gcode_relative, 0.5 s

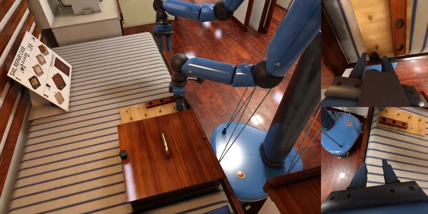R 532 -221 879, -12 52 -85, 76 60 26, 40. L 440 83 773, 0 0 -100, -2 -100 0, 42. Base. Camera 402 825 1484, 12 -70 -70, -99 -11 -7

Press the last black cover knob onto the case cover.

T2 G91 G1 X0.0 Y-0.2 Z-13.1
